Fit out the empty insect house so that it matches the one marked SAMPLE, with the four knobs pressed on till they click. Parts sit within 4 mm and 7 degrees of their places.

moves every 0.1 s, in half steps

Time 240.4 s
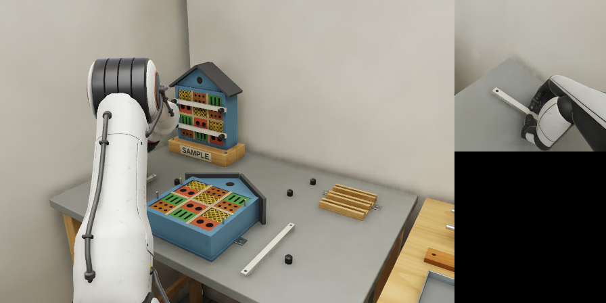C523 R424642507499600500418500558000t525549654i526579655m509562600r486557590l470556581e460538398

R502460496t501508497m500500496r500500496
R507434493502506499500m500500496r500501496l500501497
R515418483500514500500i502492496m500500496r500501496l500501497
R531412464500526500500
R546418447499540498500m500500496r499501496l500501497
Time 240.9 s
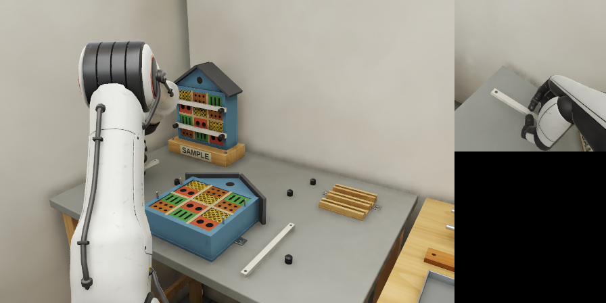C523 R428625504499600500425499566000t525549654i527579656m509562594r486558584l470558576e461529387

R558434432499550498500
R565454425499556498500m500501497r499501497l500501497
R567474424499558498500
R565484425499556498500m500502498r500502498l500501499
R561494430499552498500
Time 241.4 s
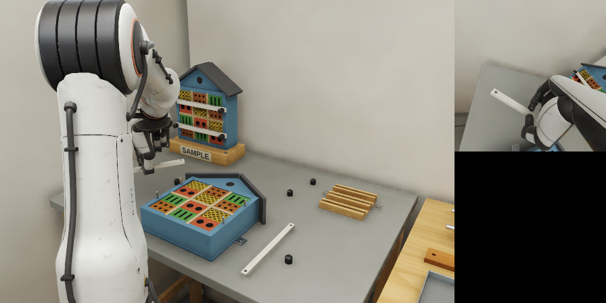C523 R443614486499600501463499593001t525549654i527579656m509563590r486559580l469559572e463515357

R559498434498550497500
R558500436496548498500
R558498436498548497500
R559500434497550495500
R561500433497552495500
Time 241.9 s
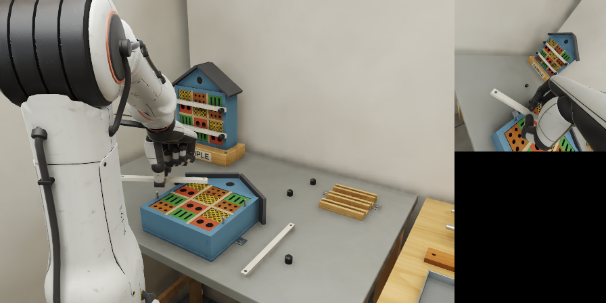C523 R460614466498600501515499599001t525549654i527579656m509564589r486560579l469560572e463513336

R564502430498554497500
R562502434498550497500
R551504444495542496500
R536508461495530496500
R520514477497518495500
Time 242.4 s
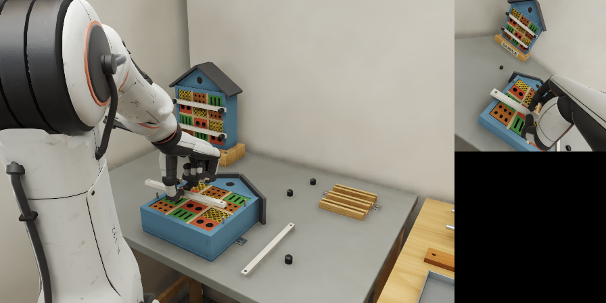C523 R474615451498600502554500584001t525549654i527579656m509564589r486560579l469560572e464514323

R509512489498510497500
R503510498
R502504499
R502500499497498499500
hold
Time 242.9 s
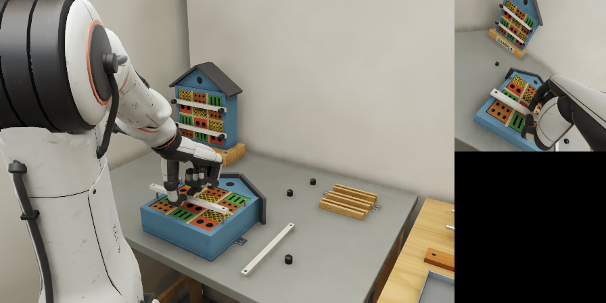C523 R475617450500600500558500582001t525549654i527579656m509564589r486560579l469560572e464514324

hold
hold
R502500499502502499500
R502502499503504498500
R502502499
